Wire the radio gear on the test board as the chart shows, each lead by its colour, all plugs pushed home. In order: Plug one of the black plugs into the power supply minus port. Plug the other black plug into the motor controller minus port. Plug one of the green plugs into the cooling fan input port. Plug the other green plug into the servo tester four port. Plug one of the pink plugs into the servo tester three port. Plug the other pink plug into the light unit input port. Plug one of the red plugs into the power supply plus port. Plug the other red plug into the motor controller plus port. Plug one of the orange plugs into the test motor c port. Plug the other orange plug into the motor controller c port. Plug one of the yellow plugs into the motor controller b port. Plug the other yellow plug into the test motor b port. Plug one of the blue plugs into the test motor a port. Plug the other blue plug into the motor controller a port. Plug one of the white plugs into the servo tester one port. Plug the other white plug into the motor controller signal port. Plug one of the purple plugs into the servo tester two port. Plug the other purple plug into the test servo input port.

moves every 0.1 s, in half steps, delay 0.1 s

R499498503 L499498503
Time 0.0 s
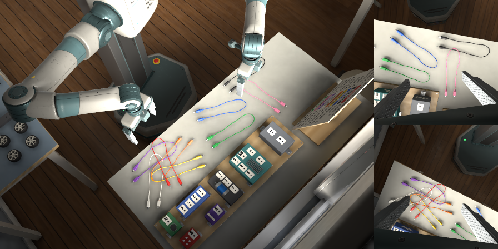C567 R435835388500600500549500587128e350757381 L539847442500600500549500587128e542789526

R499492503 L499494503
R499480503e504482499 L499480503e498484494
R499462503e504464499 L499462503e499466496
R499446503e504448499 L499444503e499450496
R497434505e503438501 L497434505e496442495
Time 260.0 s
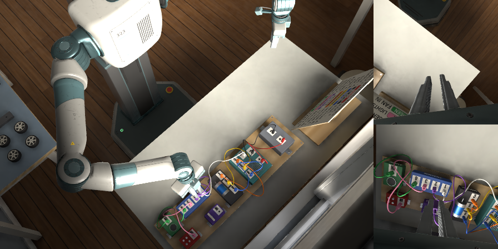C567 R487863326520596483565500576012e394768325 L570848487500600500504500600021e557769571

R591536438463518460500
R573562452470514468500
R549572469480510477500
R526566483487506487500
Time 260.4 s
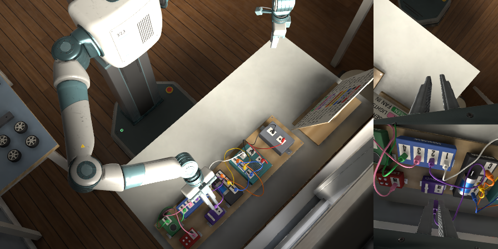C567 R502870316537585462573499569012e400777326 L570848487500600500504500600021e557769571

R508548493
R500526500
hold
hold
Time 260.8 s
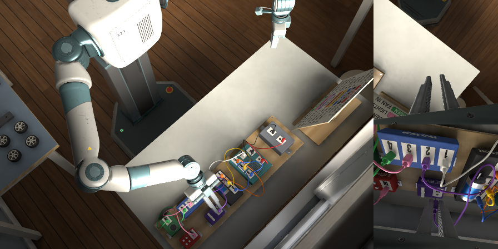C567 R505878314539582458574499567012e403785328 L570848487500600500504500600021e557769571

hold
R497500499
R498504501
R499508503
R499512503
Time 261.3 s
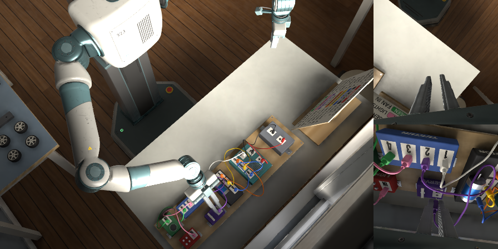C567 R505878315539582458574499567012e403786328 L570848487500600500504500600021e557769571

R499512503
R498512501e509506503
R498512501e509504503
R498512501
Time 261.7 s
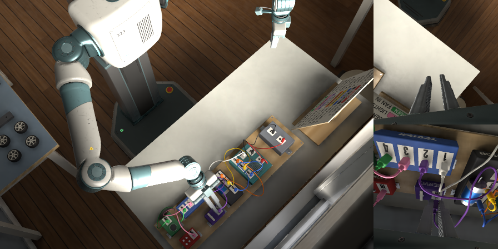C567 R505881315539582458574499567012e404787328 L570848487500600500504500600021e557769571

R498514501
R498518501
R498520501
R498524501
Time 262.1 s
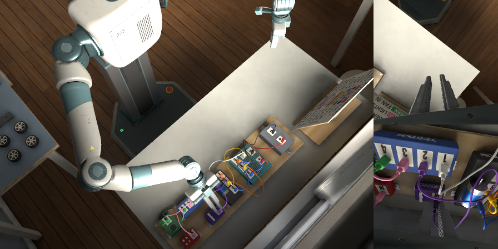C567 R505882315539581457574500567012e404788329 L570847487500600500504500600021e557768571

R498526501
R498528501
R497500499500500500500
hold
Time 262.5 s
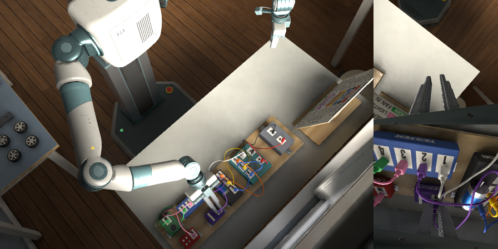C567 R505883315540581457574500567012e404789329 L570847487500600500504500600021e557768570

R497500499503500501500
hold
hold
hold
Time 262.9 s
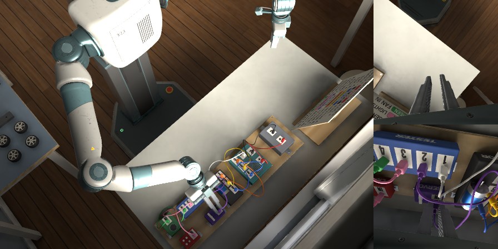C567 R505883315539581457574500567012e404788329 L570848487500600500504500600021e557769571

R498500501
hold
hold
R498500501502500499510
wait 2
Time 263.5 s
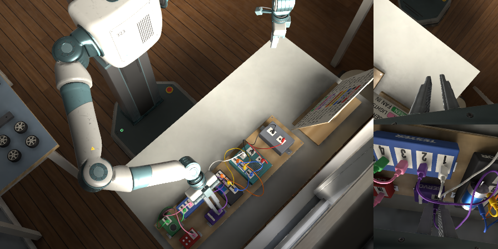C567 R505883315539581457574500567020e404789329 L570848487500600500504500600021e557769571

R497498499500500500500
hold
hold
R492484507 L491500486500502494540
R486468513 L485500469500502487540
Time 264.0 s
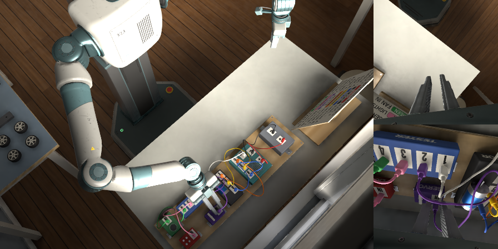C567 R505883315539582458574499567022e404789329 L570848487500600500504500600021e557769571

R475442525 L476504441499504479540
R465420535500500500540 L468504418499506471517
R456406551497500499540 L460506395498508463500
R449400568494500496540 L454508383496510457500e563494348
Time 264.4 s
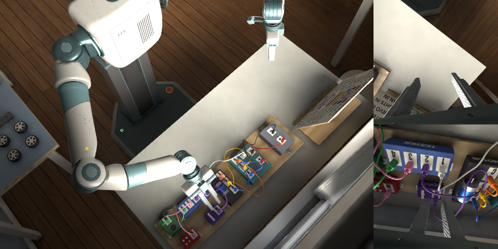C567 R501873319539581457574499567043e400784327 L567849477513599500507500600077e562768563

R444408584491500492519 L451508375493510454500e559500326
R442418596487500487500 L451508373493510454500e552510303
R441438606485500486500e484496495 L450510371493510454500e537522285
R438454612482500485500e505520503 L450508371493510454500e519530274
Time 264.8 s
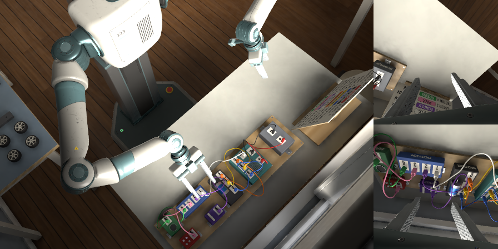C567 R492858334544577453574499567077e394778325 L559850456539592496512499599077e572768536

R440474611482500485500e522542508 L450510371491510454500e495540274
R445486605482500485500e534552512 L450510371491510454500e479546275
R457494584485500488500e542540511 L455508378492510456500e461548296
R469498563490500491500e561492511 L457506390490508459500e453546322
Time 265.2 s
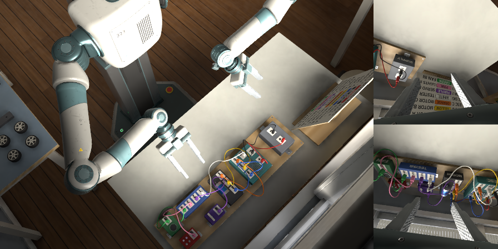C567 R482854351550567446574500568077e395783326 L551853434561578490517499598077e573774497

R481500536494500496500e553468506 L465506415491508467500
L475504439494506477500
L485500467
L493498485498502494500
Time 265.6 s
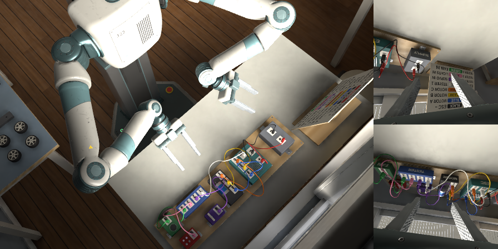C567 R479854357552564444573500568077e404781328 L546854419574565484521500598077e565780471

hold
hold
hold
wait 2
R501498502 L501500504
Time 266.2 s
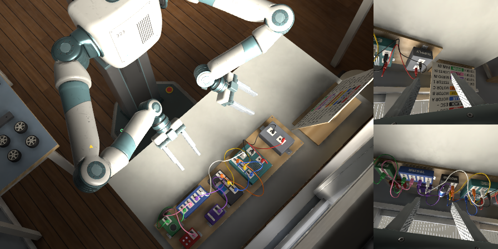C567 R479854357552564444574500568077e404781328 L546854418575564483522500598077e564781469

hold
hold
hold
R499498503 L499498503
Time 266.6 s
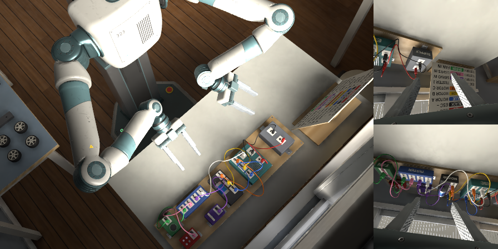C567 R480854357552564444574500568077e404781328 L546854418575564483522500598077e564781469

hold
hold
hold
hold
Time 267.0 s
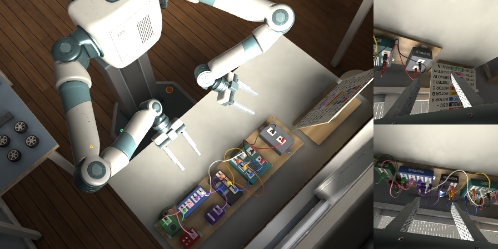C567 R480854357552564444574500568077e404781328 L546854418575564483522500598077e564781469

hold
hold
hold
hold
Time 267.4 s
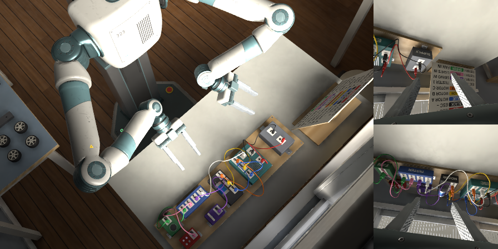C567 R480854357552564444574500568077e404781328 L546854418575564483522500598077e564781469

done
